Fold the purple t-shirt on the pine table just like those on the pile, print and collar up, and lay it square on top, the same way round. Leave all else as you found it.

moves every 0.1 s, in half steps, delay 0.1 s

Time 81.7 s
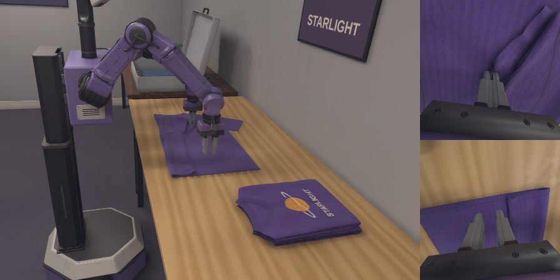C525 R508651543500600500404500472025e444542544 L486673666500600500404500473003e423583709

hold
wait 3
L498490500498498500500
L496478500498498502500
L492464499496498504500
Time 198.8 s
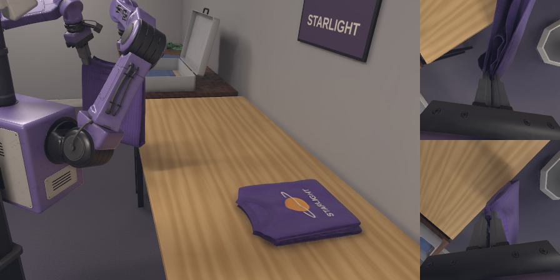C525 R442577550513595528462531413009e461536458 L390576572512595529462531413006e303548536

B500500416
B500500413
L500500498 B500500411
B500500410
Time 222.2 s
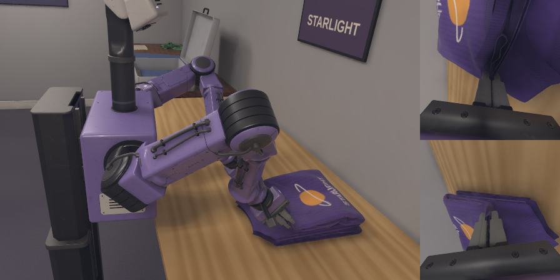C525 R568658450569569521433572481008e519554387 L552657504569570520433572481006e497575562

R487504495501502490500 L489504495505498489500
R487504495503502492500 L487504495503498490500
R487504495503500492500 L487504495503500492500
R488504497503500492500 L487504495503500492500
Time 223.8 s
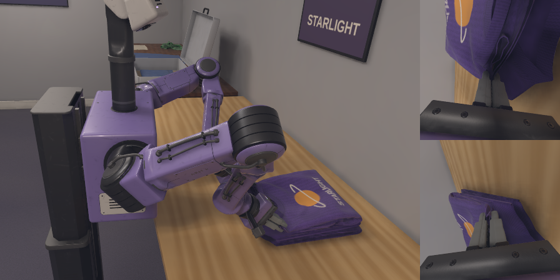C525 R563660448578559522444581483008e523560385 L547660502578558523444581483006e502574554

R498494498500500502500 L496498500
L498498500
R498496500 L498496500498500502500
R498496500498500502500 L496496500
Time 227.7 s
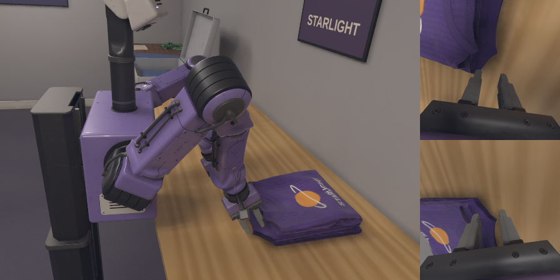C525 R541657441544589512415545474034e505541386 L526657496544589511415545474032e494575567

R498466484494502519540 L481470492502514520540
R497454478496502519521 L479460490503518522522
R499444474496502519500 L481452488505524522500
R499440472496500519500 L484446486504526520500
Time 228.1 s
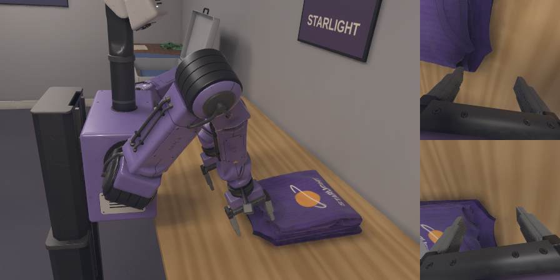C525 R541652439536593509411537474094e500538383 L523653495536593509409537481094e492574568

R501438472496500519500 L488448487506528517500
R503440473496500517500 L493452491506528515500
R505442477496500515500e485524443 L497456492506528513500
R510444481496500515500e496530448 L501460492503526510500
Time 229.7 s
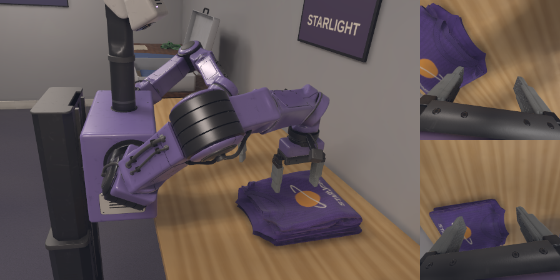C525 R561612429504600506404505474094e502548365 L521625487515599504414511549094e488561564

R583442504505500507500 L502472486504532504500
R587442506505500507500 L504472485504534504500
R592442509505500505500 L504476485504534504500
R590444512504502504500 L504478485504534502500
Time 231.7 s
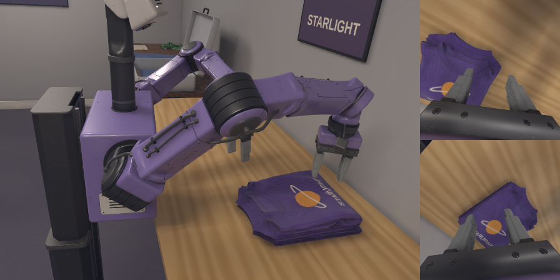C525 R581610437498600509402496520053e512546386 L530625488511599503449503586062e489562563

R480548518496538502500 L524528515500510504496
R482548518498536502500 L526530515500510502500
R482548518498536502500 L526530513500510502500
R482546518498536502500 L524530513500510502500
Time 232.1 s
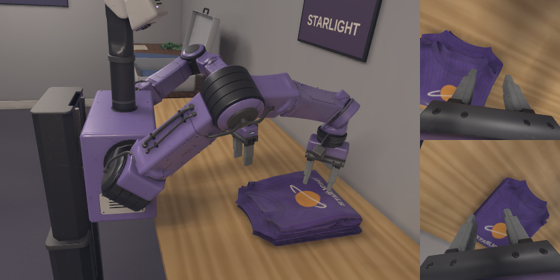C525 R578619440498600507409496542050e511545390 L535630491509600503455502589050e491565563

R482546516496536500500e501496522 L523528511500510502500
R482546518496536500500 L523528511498508502500
R482546518496536500500 L525530511498508504500
R482546520498536500500 L528530513500508504500
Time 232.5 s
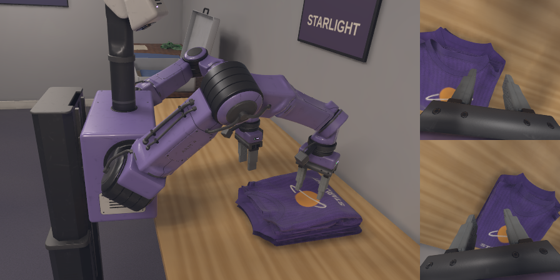C525 R575627443499600505421496561050e511544394 L539635493508600502460501592050e492567563

R482548522498538500500 L530532513500508504500
R483548524498540500500 L532532512500508504500
R480548522496542500500 L531534510498508504500
R481546524496540500500 L532534512498508504500
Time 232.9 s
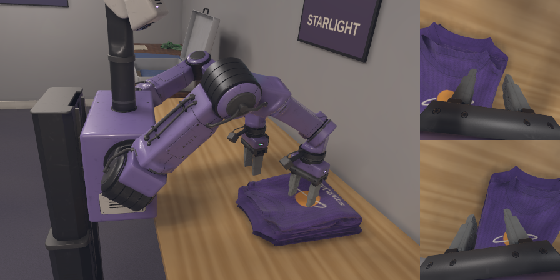C525 R572636447500600504437497578050e511543400 L544641495505600502464500593050e495570562

R482546522496538500500 L529534511498508504500
R484544522498536500500 L527534511498506504500
R486542518498532500500 L525532507498506502500
R488542516498526498500 L521532508498504502500
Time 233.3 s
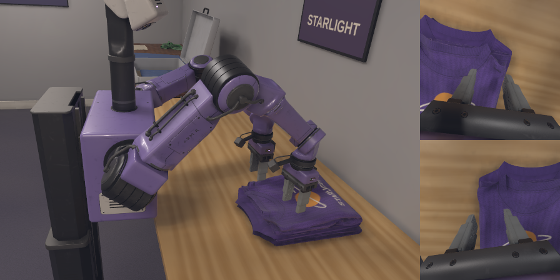C525 R568644451500600501458499591050e511544408 L550647497502600501469500595050e497574561

R489540511498520500500 L515532504500504502500
R493538509498514500500 L510530503
R496526504500508500500 L506520501
hold
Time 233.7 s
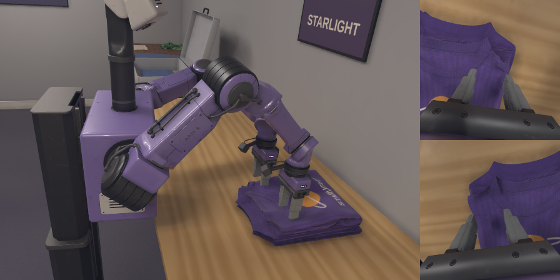C525 R566651454500600500471500596050e512546414 L553653498500600500471500596050e500577560

hold
hold
hold
hold
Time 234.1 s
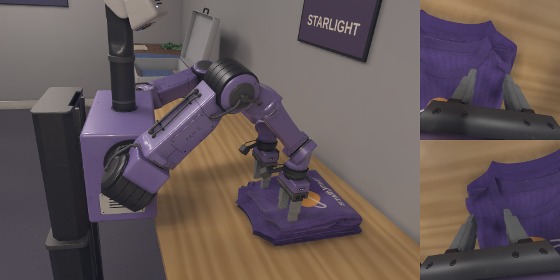C525 R566653454500600500473500596050e513546415 L553654498500600500471500596050e500578560

L500500500
hold
R498506500 L498504500
R498516500500498500500 L500514500498502500500
R498528500 L500524500
R500532500 L500528500
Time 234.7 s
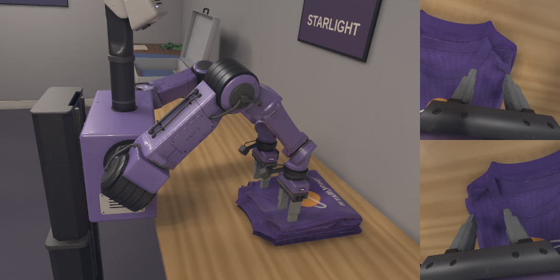C525 R566653454500600500472500596050e513547415 L553654498500600500471500596050e500578560

R500532500 L500528500
R500530500 L500526498
R498524500 L500520498
hold
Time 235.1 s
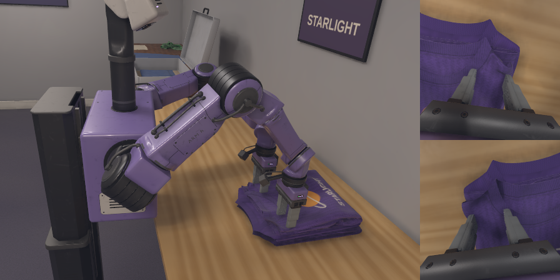C525 R566659454500600500472500596050e515549416 L553660498500600500472500596050e501581560

hold
L498502500
hold
hold
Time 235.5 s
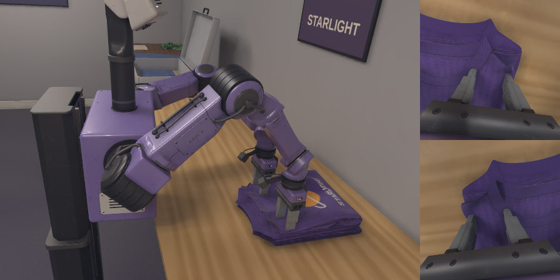C525 R566661454500600500472500596050e516550417 L553661498500600500472501596050e501581559

hold
hold
L500500500
hold
R500502500
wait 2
R498502498 L498500498
R496502498 L494500499
R492502497 L492500497
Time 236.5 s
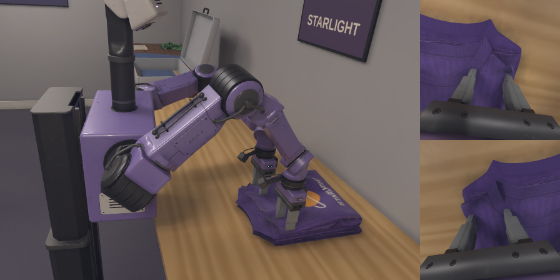C525 R566661454500600500472500596050e516550417 L553661498500600500472501596050e501581560

R492500497 L492500497
R490500497 L492502497
R492500499 L492500497
R492500499 L492500499
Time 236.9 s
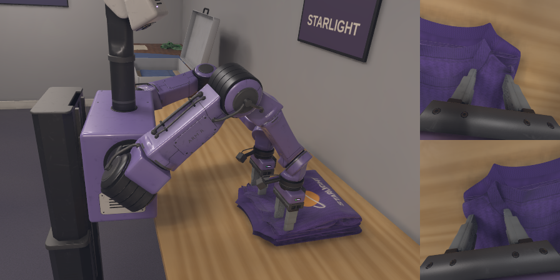C525 R564661453500600500472500596050e515549417 L552661498500600500472501596050e501581560

R492500499 L492500499
R492500497 L490500497
R490500497 L490500497
R490500497 L490500497
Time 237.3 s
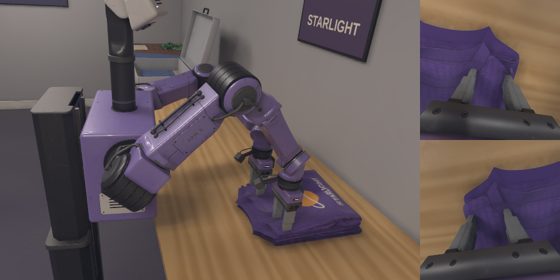C525 R563661453501600500472500596050e514548416 L550661497500600499472501596050e500581560

R490500497 L492500497
R492500497 L492500497
R492500497 L492500497
R492500497 L492500497
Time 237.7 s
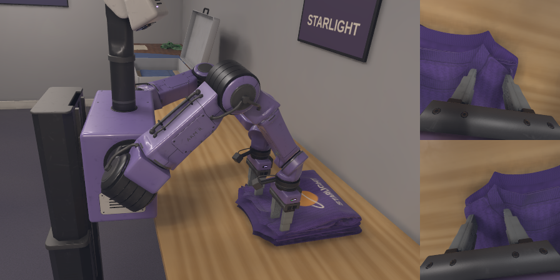C525 R562661453500600500472500596050e513547416 L549661497500600500472501596050e500581561

R492500497 L492500497
hold
hold
hold
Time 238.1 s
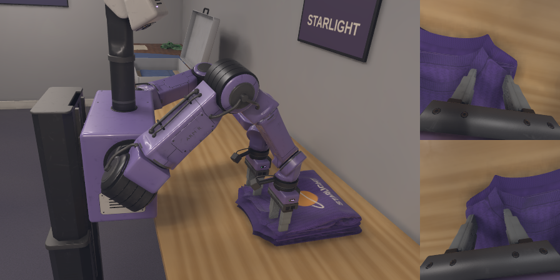C525 R560661452500600500472500596050e513547416 L547661497500600500472501596050e500580561

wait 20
R498502500 L498502500
R498504500 L498504500
R498506500 L498506500
hold
R498504498 L498504498
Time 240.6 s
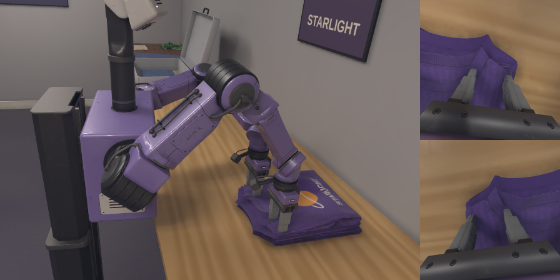C525 R560662452500600500472500596050e513547416 L547662497500600500472501596050e500581561

R496504498 L496504498
R494504497 L494504497
R492502497 L492502497
R492502497 L492502497
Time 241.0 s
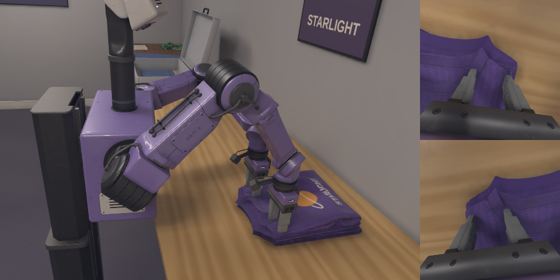C525 R560662452501600500472500596050e513547416 L547662496501600500472501596050e500581561

R492502497 L492502497
R492504497 L492504497
R492504497 L492502499
R492504497 L492502499
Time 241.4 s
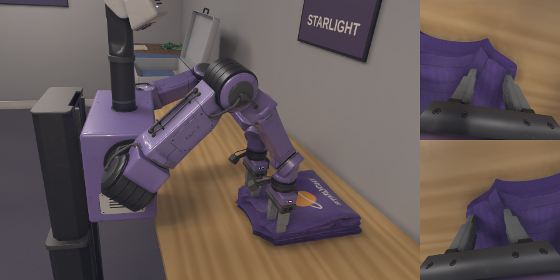C525 R559662452501600500472500596050e512546416 L546662496501600500472500596050e499581561

R490502497 L492502499
R490504497 L492504497
L492504497
R494504499
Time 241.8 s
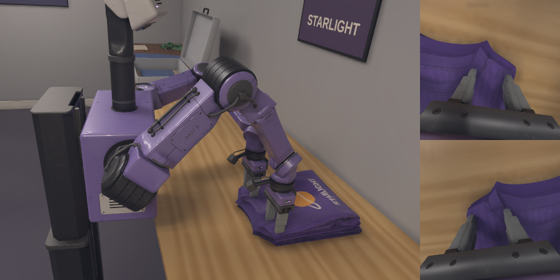C525 R558662451501600500472500596050e512546416 L545662496501600500472501596050e499581562

hold
L496502498500500502500
hold
hold
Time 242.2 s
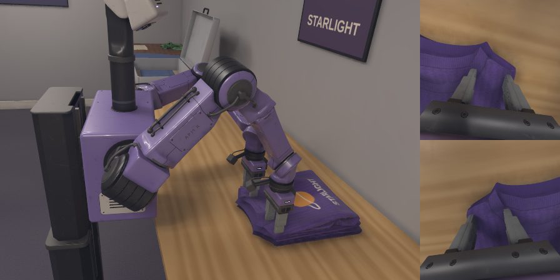C525 R557662451501600500472500596050e512546416 L544662496500600500472500596050e499580562

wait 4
R498490498500500502520 L498492500500500500520
R498478498500502504500 L498478500
R498466500e492488481 L498466500
R500460500e490486481 L500460498500498502500
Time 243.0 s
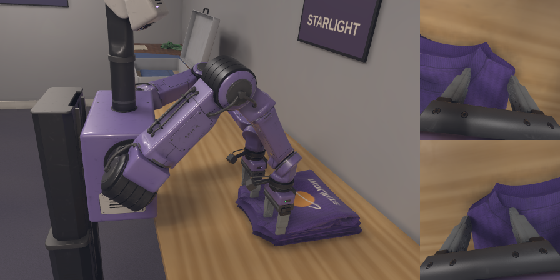C525 R557661451500600500472500596070e511545415 L544661496500600500472500596070e499580562

R500458500 L500458500
R502456500 L502458500
R504454504 L504456502500500500500
R511452505500500498500 L510454503500500498500
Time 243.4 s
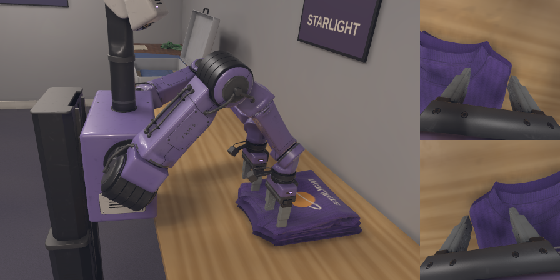C525 R557654451499600500472500596070e509542412 L544653496500600500472500596070e498576562

R521450508500500496500 L521450508502500496500
R533450508501500494500 L533448510501500494500
R546448513503500492500 L546446513503500492500
R556446516503500490500 L556446516503500490500
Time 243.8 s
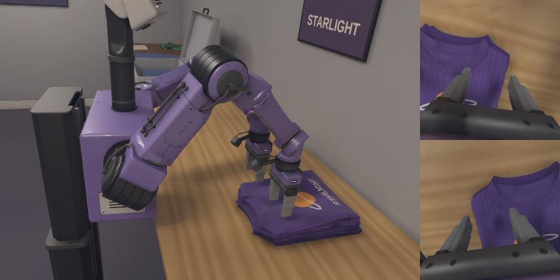C525 R560645452501600500472500596070e506540411 L547645497502600501472500596070e496572562

R565442519503500488500 L565444519505500487500
R571442522502500486500 L573442522504500485500
R579440523504500483500 L579438523504500483500
R579442523504500483500 L579440523504500483500
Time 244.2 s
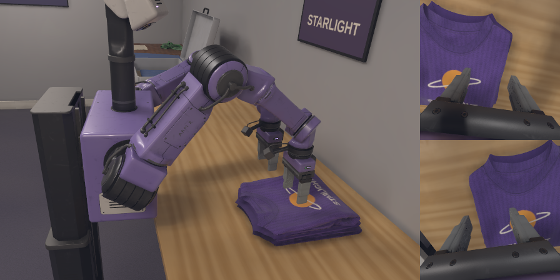C525 R571635455508600502472500596070e506540412 L558635500509600503472500596070e496568559

R556458516503500488500 L556458518503500488500
L527480509
R506496501
hold
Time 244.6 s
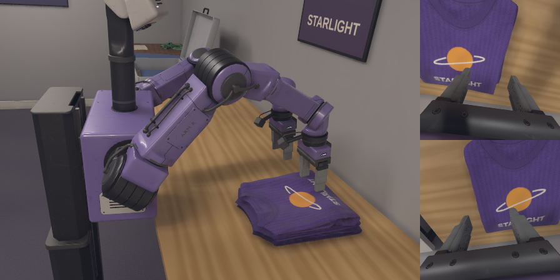C525 R582627458515599504472501596070e508542413 L569627503516599504472500596070e497566556

hold
hold
hold
R531514508502498498492 L531514508500500498492
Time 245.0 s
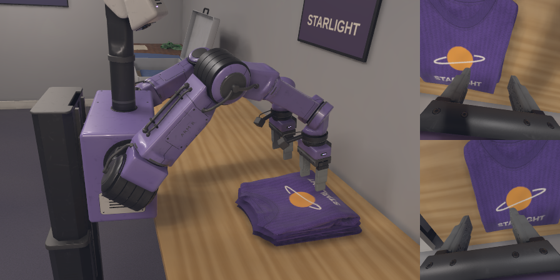C525 R582627458516599504472501596070e508542414 L569627503516599504472501596070e497566556

R561528519504498496500 L562528517502500496500
R583542525503498494492 L585540522502500496492
R588546526502500496492 L589544522502500496492
R577544523500500496492 L579544519502500496493
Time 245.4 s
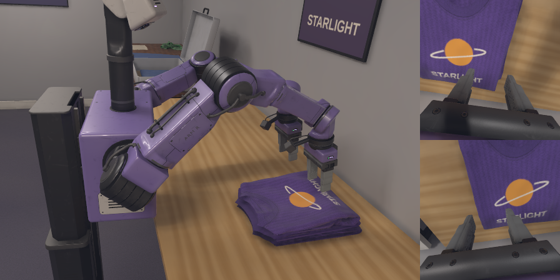C525 R588630460517598505472500596058e514547416 L574629505518598505472501596057e500569553

R565538521502500496500 L566540516
R552538516 L554540514
R546538513 L546540513
R539540510 L539544510
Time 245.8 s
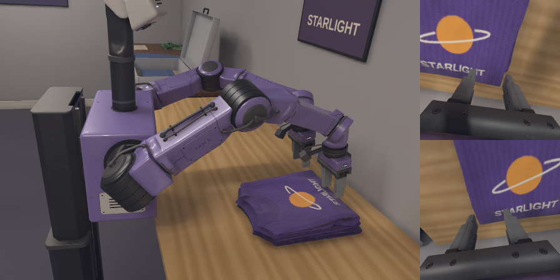C525 R602638464519598506471500596050e522560421 L589638508519598505472500596050e506576546

R531540508500500498500 L533544510
R523538507 L527544507500500498500
R519538508 L521542506
R517536506 L517540504
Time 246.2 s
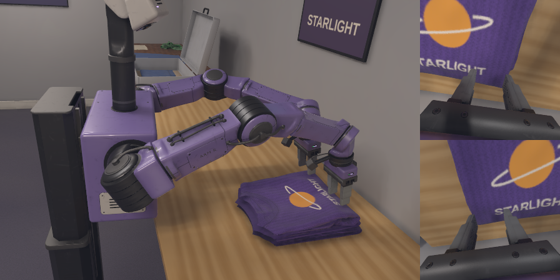C525 R608645466520598506471500596050e526569424 L596646510519598505472500596050e509582542

R515536504 L515538504
R510534503 L510536503
R506532501 L508530501
R504530502 L504526502
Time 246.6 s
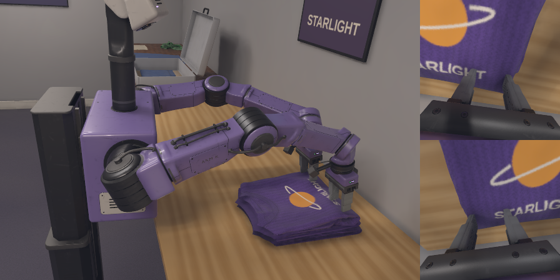C525 R611651467520598506472500596050e528576425 L598652511520598505472501596050e511587539

R502528500 L504520502
R502520500
hold
hold
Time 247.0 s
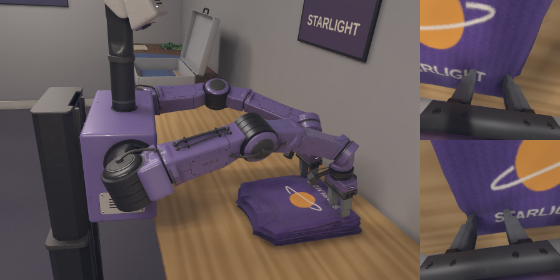C525 R611657467520598506472500596050e529579426 L599657511520598505472501596050e511589538

hold
hold
R500502500 L500502500
R500506500 L500506500
R500508500 L500510500
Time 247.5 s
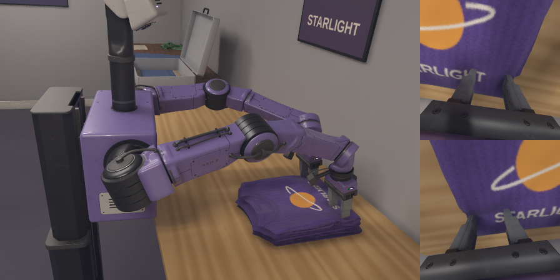C525 R611657467520598506472500596050e529579426 L599657511520598505472501596050e511589538

R502512502 L502512500
R502512502 L502512500
R502514502 L502512500
R502514500 L502512502
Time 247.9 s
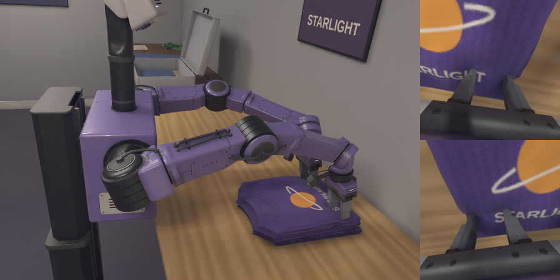C525 R612659467520598506472500596050e529581426 L599659511520598505472501596050e511591538

R502514500 L502512502
R502516500 L504514502
R504516502 L504516500
R504518502 L504518502
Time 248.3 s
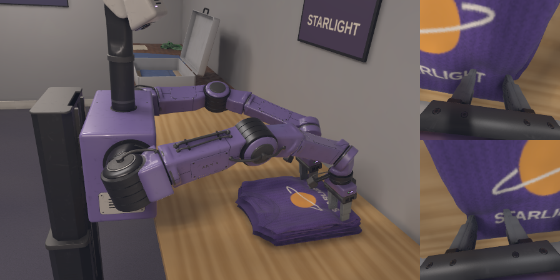C525 R612660467520598506472500596050e530582426 L600660511520598505472501596050e512592537

R502502500 L502500502
L502500502
hold
hold
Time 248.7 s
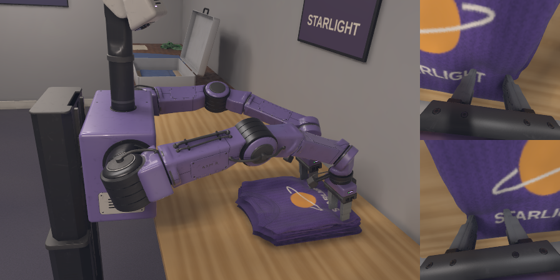C525 R612660467520598506471500596050e530582426 L600660511520598505472501596050e512592537

R500502500
hold
hold
hold
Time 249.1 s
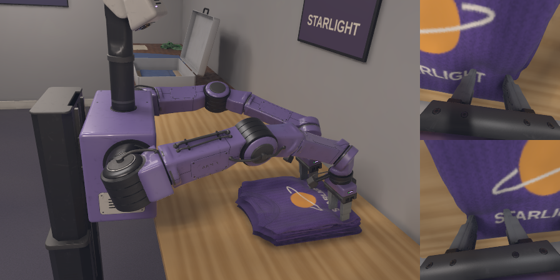C525 R612660467520598506471500596050e530582426 L600660511520598505472501596050e512592537

hold
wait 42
R502484502500502498500 L502484502502500498500
R502466502500502496500 L502464502504502496500
R502456502501502492500 L502454502503502492500
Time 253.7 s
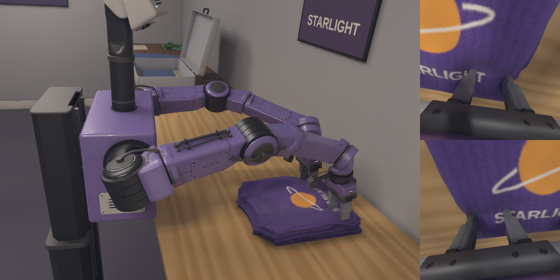C525 R612659467521598506472500596050e530582426 L600659511521598505472501596050e511591538

R502460500501500490500 L504460502503500490500
R512472503503500488500 L513474505503500488500
R525482507505500487500 L527484509503500488500
R535494510505500487500 L537492510503500488500
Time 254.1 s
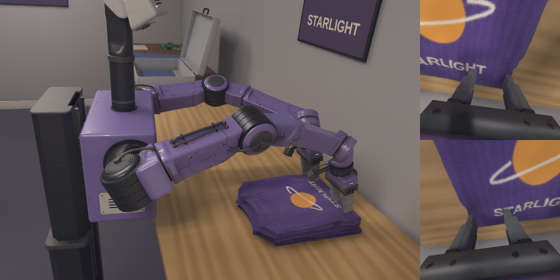C525 R613652467527596507472501596050e528575426 L601652511527596507472501596050e510587540

R537498510503500488500 L540496511503500488500
R527502507501500490500 L529500509503500490500
R517504506501500494500 L519506506
R509512505502500496500 L508514501502500496500
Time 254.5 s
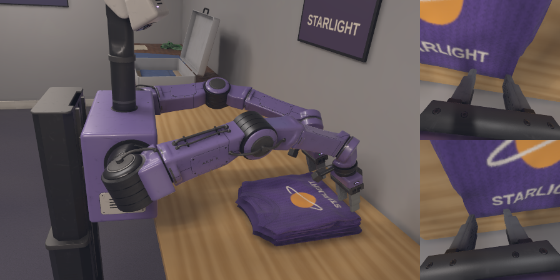C525 R619652469533594508472502596050e528578427 L607652513533594509472501596050e511588538

R506522503 L506522499
R506530501 L504530502
R502534500 L504532502
R502524500 L502524502
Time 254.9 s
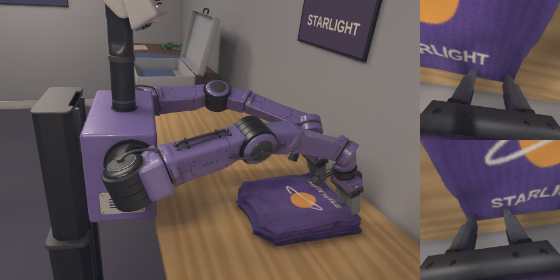C525 R620656469534594509473501596050e529581428 L608656513534593509473501596050e512590537

hold
hold
hold
hold
hold
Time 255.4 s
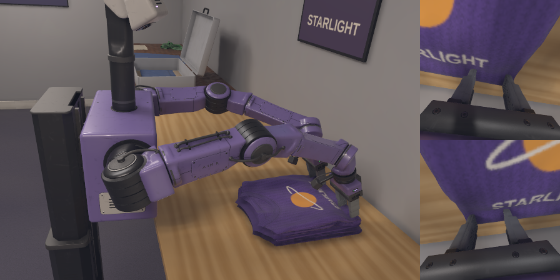C525 R620658469534594509472501596050e529584428 L609658513534593509473501596050e512592536

R500502500 L500502500
R500504500 L500504500
R500506500 L500506500
R500508500 L500508500
R502508500 L500508500
R502508500 L500508500
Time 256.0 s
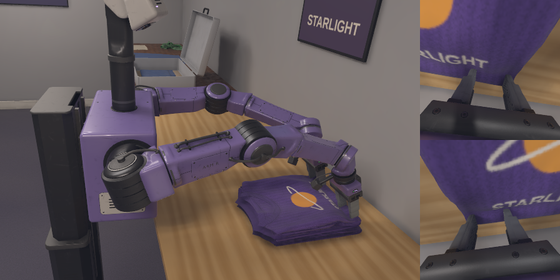C525 R620659469534593509473501596050e529584428 L609659514534593509472501596050e512593536

R502508500 L502508500
R500510500 L502510500
R500510500 L502510500
R500510500 L500510500
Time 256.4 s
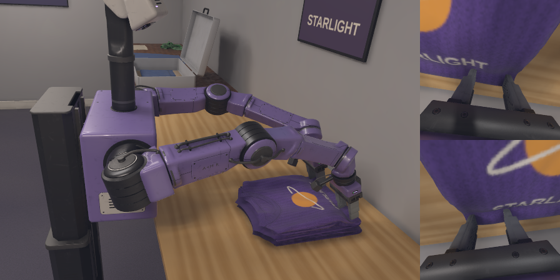C525 R620660469534593509472501596050e530585428 L609660514534593509472501596050e512593536

R502510500 L502510500
R502510500 L502512500
R502510500500500500500 L502514500
R502502500 L502502500
